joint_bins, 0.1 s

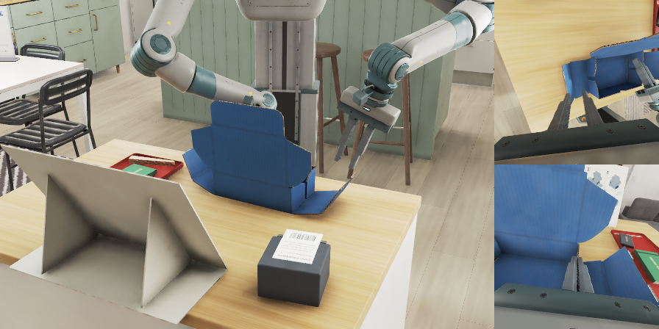R joints 59 12 -127 106 3 -111 139, 526 -106 48, 82 -30 -49, -35 -94 0, 2. L joints 69 43 -87 89 94 -72 22, 592 213 134, -15 -30 -94, -33 -88 34, 28. Torso joints 883. Base. Camera 1872 182 674, -90 -15 -40, -15 99 -2

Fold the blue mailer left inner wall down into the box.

128 128 128 128 128 128 128 1 121 123 131 111 134 130 112 64 128 128 128 128
